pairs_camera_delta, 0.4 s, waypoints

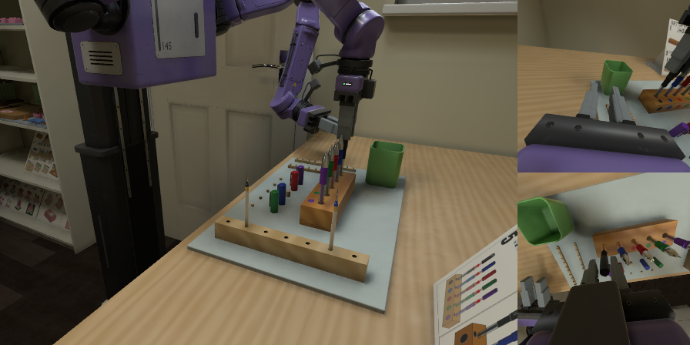R 191 -88 719, -2 93 37, -43 33 -84, 25. L 233 -119 909, 73 45 -52, -67 27 -70, 24. Base. Camera 333, 2 -93 -37

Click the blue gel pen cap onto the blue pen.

R: position x=-50 y=-1 z=+0 rotation rx=+0.0 ry=-0.1 rz=+0.1 | L: position x=+0 y=+0 z=+0 rotation rx=+0.0 ry=-0.2 rz=-0.1
